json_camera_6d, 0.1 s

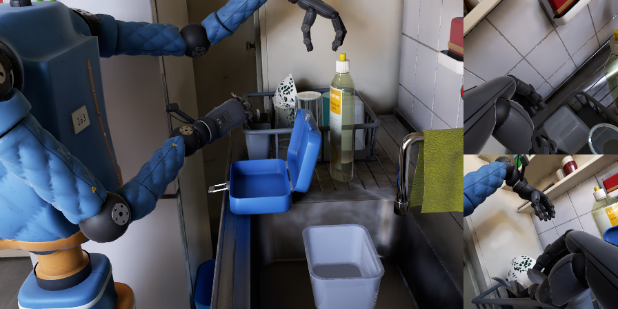R 8 -118 1277, 20 -12 97, 84 -49 -23, 16, tips 17 29 124, 25 62 125, 6 61 125, -14 59 121. L 241 -289 1277, 7 92 38, -98 0 19, 48, tips 17 -15 123, 26 -78 124, 6 -79 125, -15 -79 121. Camera 526, -7 -92 -38
{"right": {"position": [0.008, -0.118, 1.277], "rotation": [-0.504, -0.864, 0.001, 0.841, -0.490, -0.230], "gripper": 0.016, "thumb": [0.017, 0.029, 0.124], "index": [0.025, 0.062, 0.125], "middle": [0.006, 0.061, 0.125], "ring": [-0.014, 0.059, 0.121]}, "left": {"position": [0.241, -0.289, 1.277], "rotation": [-0.177, 0.383, -0.907, -0.981, 0.000, 0.192], "gripper": 0.048, "thumb": [0.017, -0.015, 0.123], "index": [0.026, -0.078, 0.124], "middle": [0.006, -0.079, 0.125], "ring": [-0.015, -0.079, 0.121]}}

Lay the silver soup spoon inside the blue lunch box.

{"right": {"position": [0.008, -0.118, 1.276], "rotation": [-0.503, -0.864, 0.001, 0.841, -0.490, -0.230], "gripper": 0.008, "thumb": [0.017, 0.034, 0.124], "index": [0.024, 0.056, 0.125], "middle": [0.006, 0.060, 0.125], "ring": [-0.013, 0.053, 0.121]}, "left": {"position": [0.241, -0.289, 1.277], "rotation": [-0.177, 0.383, -0.907, -0.981, 0.000, 0.192], "gripper": 0.048, "thumb": [0.017, -0.014, 0.123], "index": [0.026, -0.078, 0.124], "middle": [0.006, -0.079, 0.125], "ring": [-0.015, -0.080, 0.121]}}
